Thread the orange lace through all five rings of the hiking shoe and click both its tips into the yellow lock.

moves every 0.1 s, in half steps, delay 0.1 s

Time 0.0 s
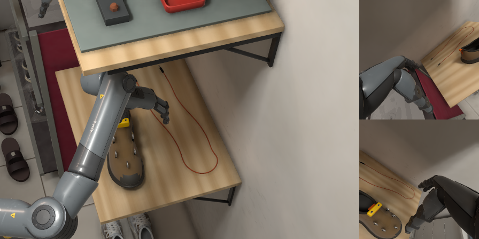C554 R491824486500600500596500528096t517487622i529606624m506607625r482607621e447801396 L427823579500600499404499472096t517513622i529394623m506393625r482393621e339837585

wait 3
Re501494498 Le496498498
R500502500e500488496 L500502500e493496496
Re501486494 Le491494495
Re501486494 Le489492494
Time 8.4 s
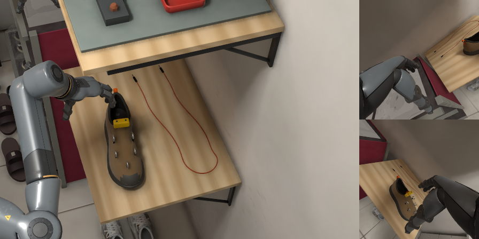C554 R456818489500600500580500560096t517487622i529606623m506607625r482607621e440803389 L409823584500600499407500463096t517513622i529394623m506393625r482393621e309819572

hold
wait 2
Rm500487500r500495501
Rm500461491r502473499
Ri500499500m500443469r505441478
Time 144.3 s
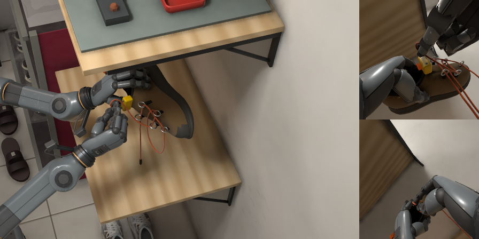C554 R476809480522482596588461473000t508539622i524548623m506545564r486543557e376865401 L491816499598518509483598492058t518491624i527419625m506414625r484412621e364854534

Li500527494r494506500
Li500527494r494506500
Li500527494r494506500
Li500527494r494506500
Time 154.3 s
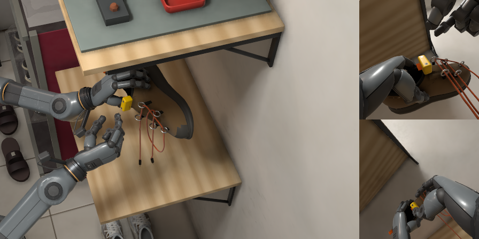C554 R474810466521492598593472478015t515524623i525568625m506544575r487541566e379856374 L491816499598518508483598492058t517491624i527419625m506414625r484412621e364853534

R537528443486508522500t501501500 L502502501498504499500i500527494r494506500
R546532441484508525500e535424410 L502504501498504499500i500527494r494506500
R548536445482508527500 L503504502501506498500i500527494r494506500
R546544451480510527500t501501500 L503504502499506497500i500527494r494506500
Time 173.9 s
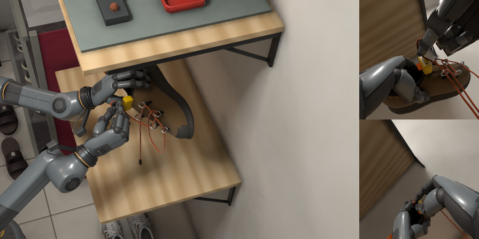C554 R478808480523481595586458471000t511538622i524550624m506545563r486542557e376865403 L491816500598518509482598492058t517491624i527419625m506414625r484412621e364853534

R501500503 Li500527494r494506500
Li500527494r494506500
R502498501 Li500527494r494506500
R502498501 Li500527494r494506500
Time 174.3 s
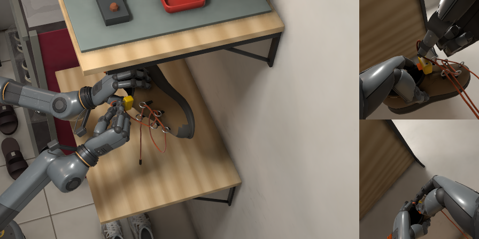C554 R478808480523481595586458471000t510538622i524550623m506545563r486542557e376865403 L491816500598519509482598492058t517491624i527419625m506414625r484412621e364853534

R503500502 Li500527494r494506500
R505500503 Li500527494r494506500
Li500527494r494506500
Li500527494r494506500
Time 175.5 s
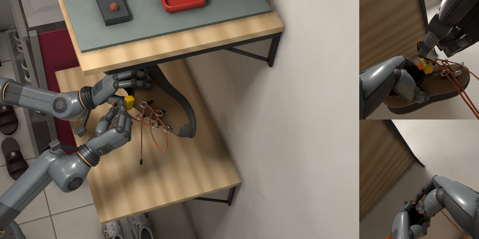C554 R479808480523481595586458471000t510538622i524549623m506545563r486542557e377865403 L491816500598519509482598492058t517491624i527419625m506414625r484412621e364853534

Li500527494r494506500
Li500527494r494506500
Li500527494r494506500
Li500527494r494506500
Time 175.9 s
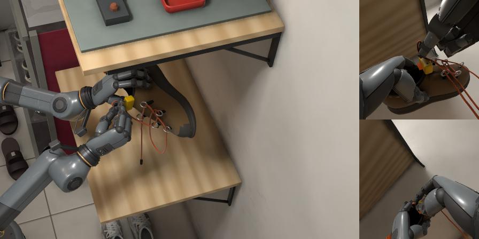C554 R479808480523481595586458471000t510538622i524549623m506545563r486542557e377865403 L491816500598519509482598492058t517491624i527419625m506414625r484412621e364853534

Li500527494r494506500
Lt507449484i500527494r494506500
Li500527494r494506500
R502498501498498503500 Li500527494r494506500
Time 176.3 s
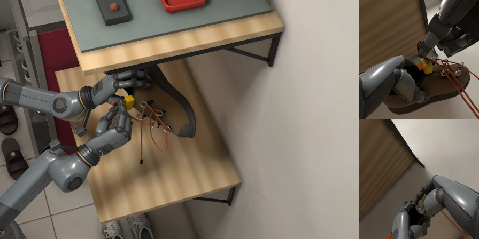C554 R479808480523481595586458471000t510538622i524549623m506545563r486542557e377865403 L491816500598519509482598492058t518491624i527419625m506415625r484412621e364853534

R503496502493496510500 Li500527494r494506500
R502496501491494513500 Li500527494r494506500
R502496501490494515500 Li500527494r494506500
R503498502492496512500 Li500527494r494506500
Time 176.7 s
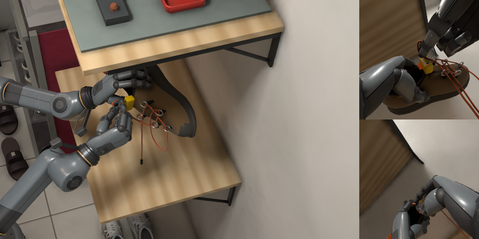C554 R479808480521488597590464476000t509538622i524548623m506545563r486542557e380864399 L492816500598519509482598492058t518491624i527419625m506415625r484412621e364853534

R505500503 Li500527494r494506500
R504500505 Li500527494r494506500
R504500505 Lt505449484i500527494r494506500
R504500505 Li500527494r494506500
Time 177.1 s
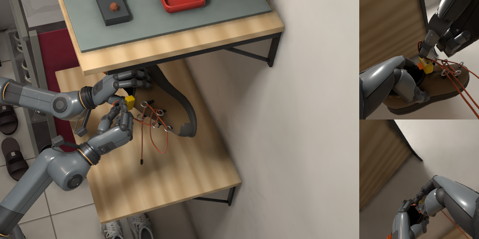C554 R480808480520490597591466477000t509538622i524547622m506545563r486542557e382864398 L492816500598519509482598492058t518491624i527419625m506415625r484412621e364853534

Li500527494r494506500
Li500527494r494506500
Li500527494r494506500
Li500527494r494506500
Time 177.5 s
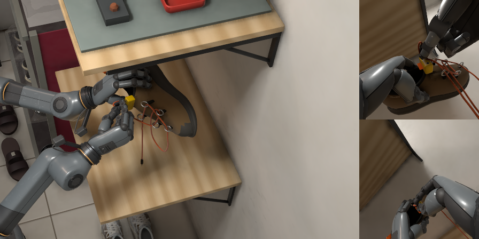C554 R480808481520490597591466477000t508538622i523546622m506545563r486542557e382864398 L492816500598519509482598492058t518491624i527419625m506415625r484412621e364853534

Li500527494r494506500
Li500527494r494506500
Li500527494r494506500
Li500527494r494506500
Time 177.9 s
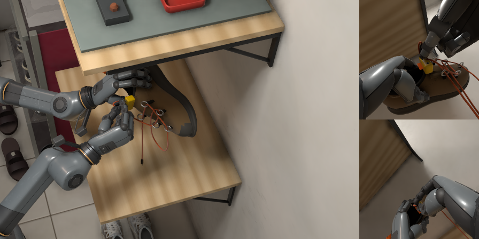C554 R480808481520490597591466477000t508538622i523546622m506545563r486542557e382864398 L492816500598519509482598492058t518491624i527419625m506415625r484412621e364853534

Li500527494r494506500
Li500527494m500515497r494506500
Li500527494r494506500
Li500527494r494506500
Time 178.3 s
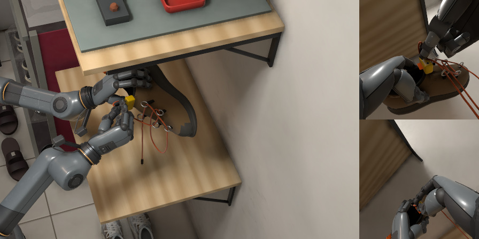C554 R480808481520490597591466477000t508538622i523546622m506545563r486542557e382864398 L492816500598519509482598492058t518491624i527419625m506415625r484412621e364853534

Li500527494r494506500
Li500527494r494506500
Li500527494r494506500
Li500527494r494506500
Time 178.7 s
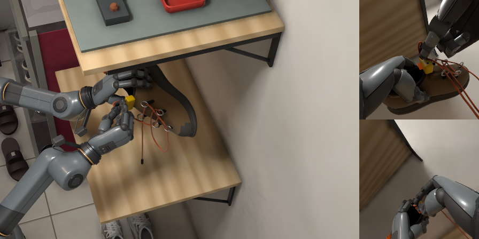C554 R480808481520490597591466477000t508538622i523546622m506545563r486542557e382864398 L492816500598519509482598492058t518491624i527419625m506415625r484412621e364853534

Li500527494r494506500
Li500527494r494506500
Li500527494r494506500
Li500527494r494506500
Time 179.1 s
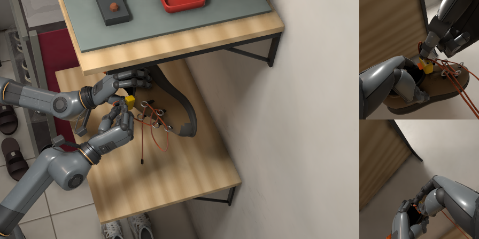C554 R480808481520490597591466477000t508538622i523546622m506545563r486542557e382864398 L492816500598519509482598492058t518491624i527419625m506415625r484412621e364853534

Li500527494r494506500
Li500527494r494506500
Li500527494r494506500
Lt505449484i500527494r494506500
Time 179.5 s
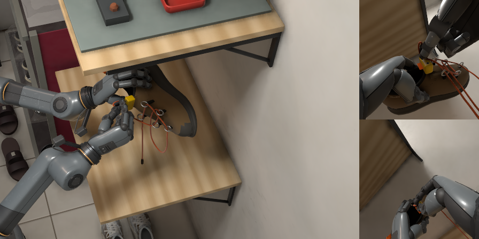C554 R480808481520490597591466477000t508538622i523546622m506545563r486542557e382864398 L492816500598519509482598492058t518491624i527419625m506415625r484412621e364853534

Li500527494r494506500
Li500527494r494506500
Li500527494r494506500
R499500502i499489494 Li500527494r494506500
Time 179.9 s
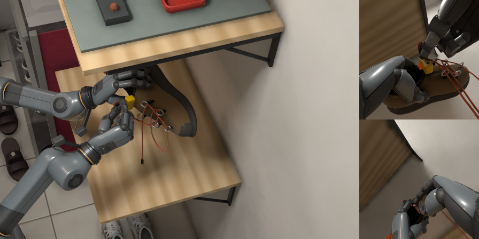C554 R480808481520490597591466477000t508538622i523546622m506545563r486542557e382864398 L492816500598519509482598492058t517491624i527419625m506415625r484412621e364853534

R497500501t510517495i499489495 Li500527494r494506500
R494498501 Li500527494r494506500
Li500527494r494506500
Li500527494r494506500
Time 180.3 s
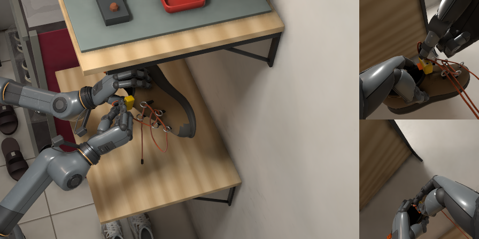C554 R480808480520490597591466477000t508537622i523546622m506545563r486542557e382864398 L491816500598519509482598492058t517491624i527419625m506415625r484412621e364853534

R499500502 Li500527494r494506500
Li500527494r494506500
Ri499490495 Li500527494r494506500
Li500527494r494506500
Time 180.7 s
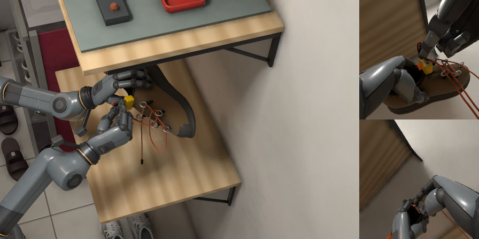C554 R480808480520490597591466477000t508538622i523546622m506545563r486542557e381864398 L491816500598519509482598492058t517491624i527419625m506415625r484412621e364853534

Li500527494r494506500
Li500527494r494506500
Li500527494r494506500
R499500502498500503500 L495500497499502502500i500527494r494506500
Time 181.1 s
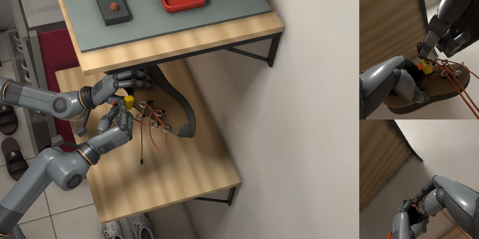C554 R480808480520490597591466477000t508538622i523546622m506545563r486542557e381864398 L491816500598519509482598492058t517491624i527419625m506415625r484412621e364853534

R499502502494500506500 L493504496494502506500i500527494r494506500e493506493
R499502502491500511500 L492510495492500509500i500527494r494506500e493508493
R499504502488500514500 L490512493490500512500i500527494r494506500e493506496
R501506503487500516500 L490514493488500514500i500527494r494506500e494504498
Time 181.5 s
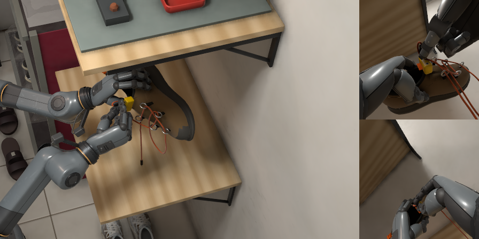C554 R480809480521497598594472479000t508538622i523546623m506545563r486542557e383864397 L491819499596527508474596486058t517491624i527419625m506415625r484412621e363855532

R501506503486500517500 L490516493487500516500i500527494r494506500e494502501
R501508503485500519500 L488518492486500517500i500527494r494507500e497500505
R501508503485500519500 L488518492486500517500i500527494r494507500e499498509
R501508503485500519500e530490487 L488516492487500516500i500527494r494507500e501494513
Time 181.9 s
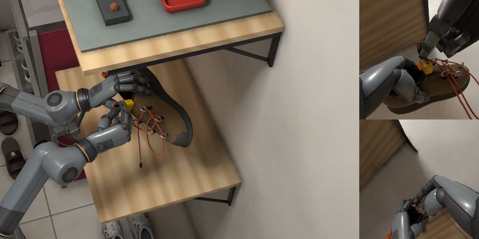C554 R480811481520509597597483481000t508538622i523546623m506545563r486542557e387862395 L489824499591541504461589476058t517491624i527419625m506415625r484412621e362855533

R501506503486500517500 L491512492487502516500i500527494r494507500e501496506
R501506503488500514500 L491508492491502513500i500527494r494507500e499500497
R499506502491500511500 L490506493493500510500i500527494r494507500
R499504502493500507500 L492502495495500504500i500527494r494507500
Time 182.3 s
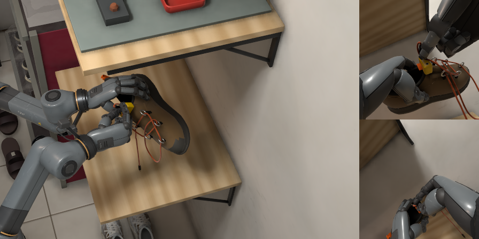C554 R480812481519519596598492482000t508538622i523546623m506545563r486542557e392860393 L488828498586551501452582470058t517491624i527419625m506415625r484412621e362855533

Li500527494r494507500
Li500527494r494507500
Lt507449484i500527494r494507500
Li500527494r494507500
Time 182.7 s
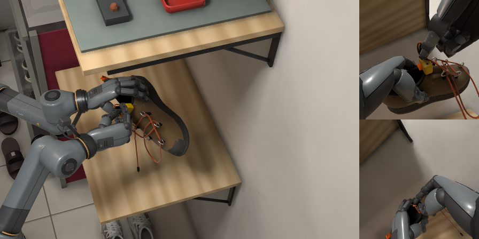C554 R480812481519521596598493482000t508538622i523546623m506545563r486542557e393860393 L488829497586552501451582469058t517491624i527419625m506414625r484412621e362855532

Li500527494r494507500
Li500527494r494507500
Li500527494r494507500
Li500527494r494507500
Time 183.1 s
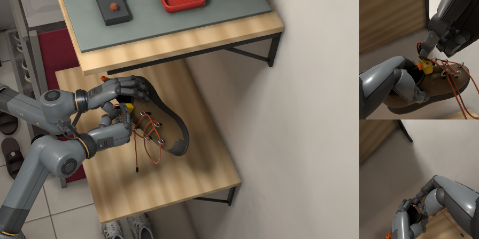C554 R480812481519521596598493482000t508538622i523546623m506545563r486542557e393860393 L488829497586552501451582469058t517491624i527419625m506415625r484412621e362855532

Li500527494r494507500
Li500527494r494507500
Li500527494r494507500
Li500527494r494507500
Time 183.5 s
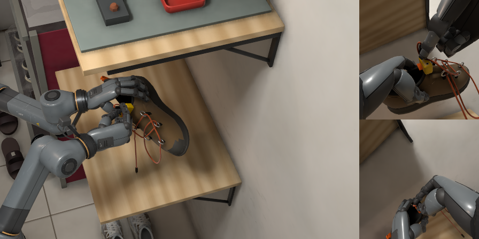C554 R480812481519521596598493482000t508538622i523546623m506545563r486542557e393860393 L488829497586552501451582469058t517491624i527419625m506415625r484412621e362855532

Li500527494r494507500
Li500527494r494507500
Li500527494r494507500
Li500527494r494507500
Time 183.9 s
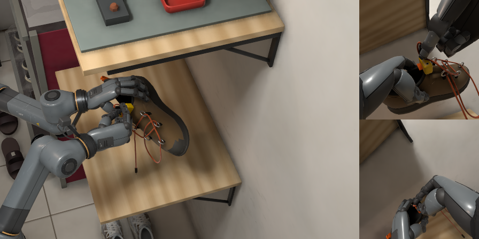C554 R480812481519521596598493482000t508538622i523546623m506545563r486542557e393860393 L488829497586552501451582469058t517491624i527419625m506415625r484412621e362855532

R499502502499498502500 L495496497497500501500i500527494r494507500
R501504503496498507500 L493500496495500504500i500527494r494507500
R501506503493500510500 L492504495493500507500i500527494r494507500e502498504
R501508503490500512500 L490508493491502511500i500527494r494507500e503496509
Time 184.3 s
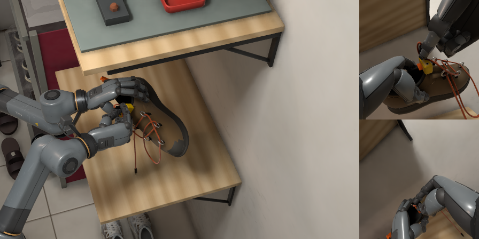C554 R481813481517524596599497483000t508538622i523546623m506545563r486542557e395859392 L487830497583555499448579467058t517491624i527419625m506415625r484412621e362855532

R501508503487500516500 L490510493488502514500i500527494r494507500e505494511
R501510503486500517500 L488510492487500516500i500527494r494507500e506494506
R502510504486500517500 L488510492490500515500i500527494r494507500
R503510502487500516500 L488510492490500515500i500527494r494507500
